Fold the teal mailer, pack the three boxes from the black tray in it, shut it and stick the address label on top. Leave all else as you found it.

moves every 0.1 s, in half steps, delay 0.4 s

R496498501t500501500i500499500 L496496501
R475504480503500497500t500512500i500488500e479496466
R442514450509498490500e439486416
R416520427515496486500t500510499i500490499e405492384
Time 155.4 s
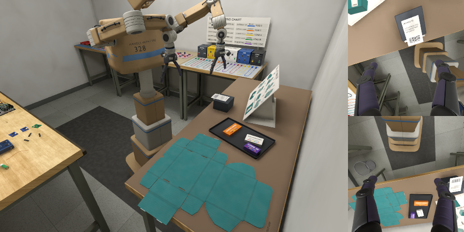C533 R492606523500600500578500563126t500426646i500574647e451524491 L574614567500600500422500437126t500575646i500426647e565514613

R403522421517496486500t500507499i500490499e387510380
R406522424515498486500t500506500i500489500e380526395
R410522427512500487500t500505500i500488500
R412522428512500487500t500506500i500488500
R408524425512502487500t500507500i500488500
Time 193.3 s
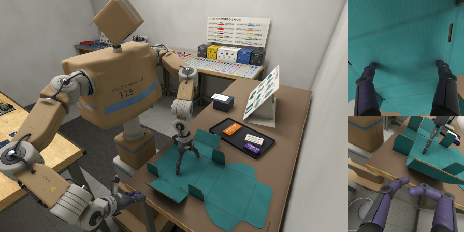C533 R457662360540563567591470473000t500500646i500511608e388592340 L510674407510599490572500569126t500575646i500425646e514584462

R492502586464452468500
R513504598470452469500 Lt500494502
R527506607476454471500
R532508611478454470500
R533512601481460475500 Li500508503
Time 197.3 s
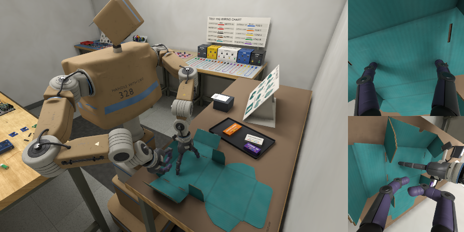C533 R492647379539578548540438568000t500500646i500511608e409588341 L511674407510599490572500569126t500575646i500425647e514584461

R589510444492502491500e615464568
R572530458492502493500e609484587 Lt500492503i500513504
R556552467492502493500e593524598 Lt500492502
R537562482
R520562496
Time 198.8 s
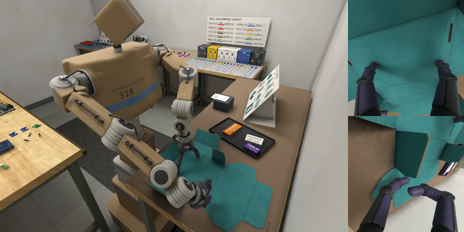C533 R528667357548577542533440572000t500500646i500511608e450595370 L510674407510599490572500569126t500575646i500426647e514584462

R464472527499498502500
R461468530
R459458531
R453462536
R448466538 Lt500491504
R445476541502498501500
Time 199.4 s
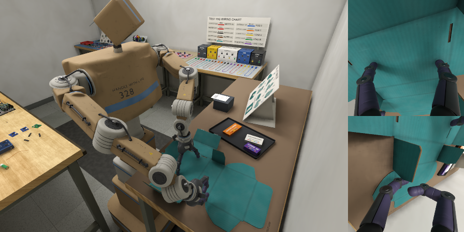C533 R524664359549577541534440572000t500500646i500511608e441586356 L510674406510599490572500569126t500575646i500426647e514584462

R445486541
R444498543
R448506540 Lt500492503
R450516539t500498501
R458520535t500497502
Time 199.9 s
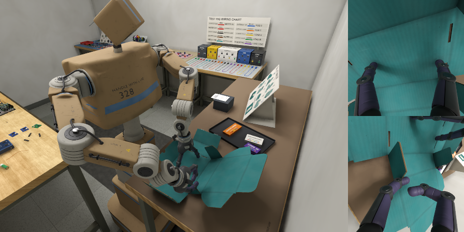C533 R514655365549577541534440573000t500501646i500511608e427583346 L510674406510599490572500569126t500575646i500426647e514584462

R471520526t500496502
Lt500493502
Rt500495502
Li500512504
L500508506t500492502i500512502
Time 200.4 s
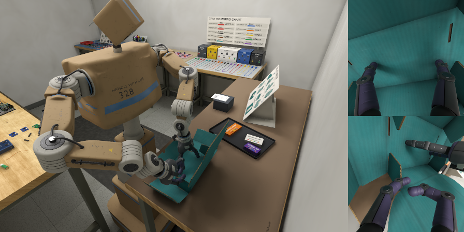C533 R502656374549577541533440573000t500502645i500511608e415585342 L510674406510599490572500569126t500575646i500426647e514584462

Rt500494502 L496486507t500486501i500514501
L489456507t500487500i500513500
Rt500493503 L485420508t500491499i500510499
L482396511t500494499i500509499e515426500
R496506507t500493504 L484394516499496504500t500495500i500511500e518412508
Rt500492504 L489400522497488510500t500494500i500512500e528416519
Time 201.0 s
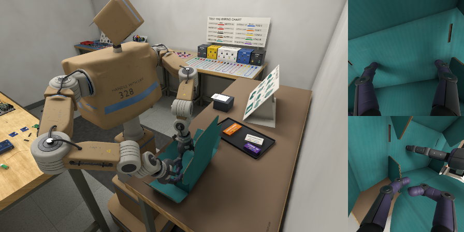C533 R501657375549577541533440573000t500502645i500511608e414586342 L510674407510599490572500569121t500569647i500432647e514584462

L495426530493474521500t500493500i500512500e544436539
L501448538490460531500t500492500i500512500e560456557
L503470543490452539500t500492500i500512500e571484573
L506478542487448542500t500492500i500512500e576510585
L505486544486448544500t500492500i500505500
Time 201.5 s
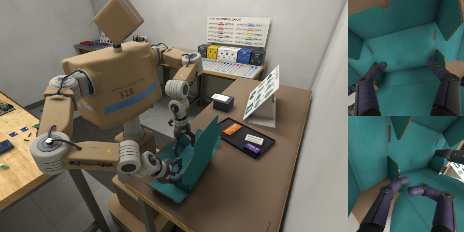C533 R501657375549577541533440573000t500500646i500511608e414585341 L507651409508599488570503572089t500556646i500450647e520566464

L508486542485448541500t500492500i500505500
L505490544486450544500t500489500i500504500
L503494543486452546500t500498499i500505499
L502500540485454548500t500485497i500524493
L500502540483456547500t500497500i500502500
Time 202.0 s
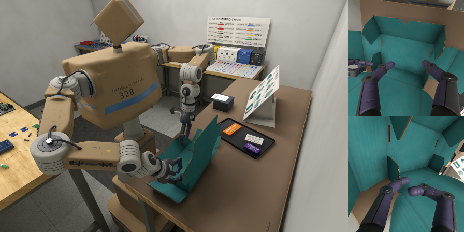C533 R501657375549577541533440573000t500500646i500511608e414586341 L507642419482595474525530592059t500542646i500467647e541566488

Rt500493502 L499506537482460549500t500488498i500512497
L497510537482462551500t500502501i500489503
L493518536481464553500t500502501
L492522533479468554500
L490526532476470555500
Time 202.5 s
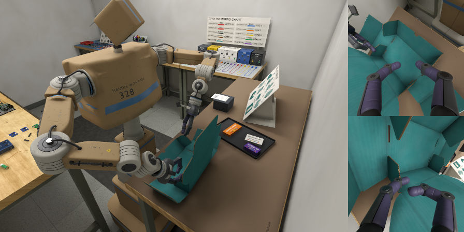C533 R501657375549577541533440573000t500500646i500511608e413586341 L507641427463580453476541588030t500528645i500482644e549579512

L490528531476470555500
Rt500494503 L495540522482476543500
L500550513487482529500
L501538503493492515500
L500518500
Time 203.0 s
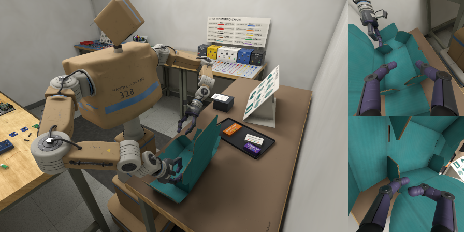C533 R501657375549577541533440573000t500500646i500511608e414586341 L506645435451549428433532567042t500530646i500472647e543596540

Rt500494503
hold
hold
hold
hold
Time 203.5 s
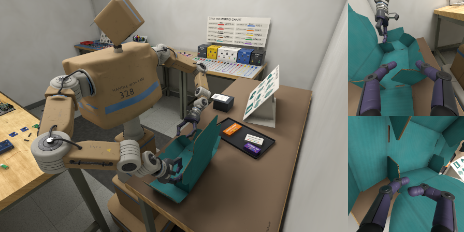C533 R501657375549577541533440573000t500500646i500511608e414586341 L506654438451530418419520555043t500530646i500471647e536606547

L498498499
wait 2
L508506494498498499500
L519512485
L532506479
L539496475
L544498472503498503500
L543506470508498509500
L540514473512500514500t500499500
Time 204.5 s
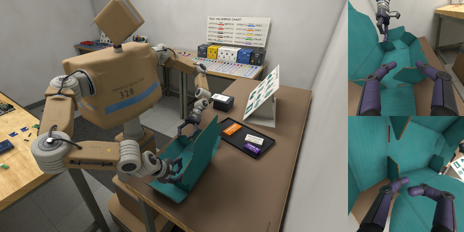C533 R501657375549577541533440573000t500500646i500511608e414586341 L508655436452530417419521555043t500531646i500471647e537607544

L538520474515500519500
L533526477516500524500
L523526480516500524500
L509518484510500514500
L497512489507498504500i500497500
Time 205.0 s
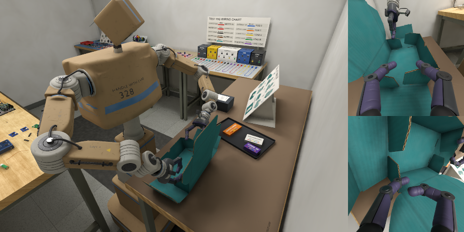C533 R501657375549577541533440573000t500500646i500511608e414586341 L519656429450530419418511556043t500530646i500471647e539607534

Rt500495502 L496512492t500499500i500492501
Li500490501
Rt500496502 Li500488502
Li500487502
Rt500497501 Li500486502
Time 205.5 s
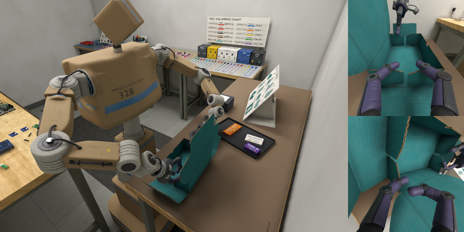C533 R500657375549577541533440573000t500499647i500511608e414586341 L522659424446530422417496556036t500530646i500478645e539608526

Li500485501
Li500485501
Lt500498500i500485501
L503510503i500485501
Li500485501
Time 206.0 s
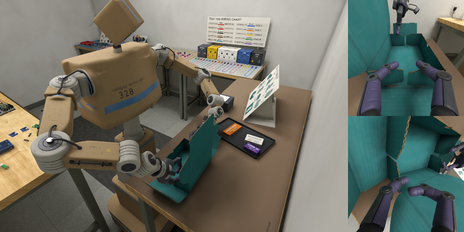C533 R500657375549577541533440573000t500499647i500511608e414586341 L522659424446530422417496556038t500530646i500476646e539609526

R497496503t500497501 Lt500499500i500485501
R484472503
R470448497507500504500 Li500485501
R455432477516498509500t500502499
R442434457527498513500t500503499 Li500485502
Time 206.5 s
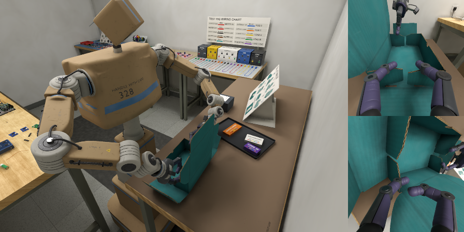C533 R500657375549577541533440573000t500499646i500511608e414586341 L522659424446530422417497556041t500530646i500472646e539609526

R435444442531498514500e464462489
R431468432531498510500
R433502426522498505500
R434530423515500498500
R436542423512500495500
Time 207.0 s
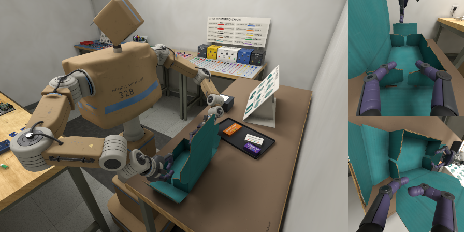C533 R490644369544574551537433565000t500499646i500511608e406580339 L522659424446530421417497556043t500530646i500470647e539609526

R443540434508500496500 Li500488501
R470522463
R492504491500500500500 Li500489500
hold
R501498504 Lt500500499i500490500
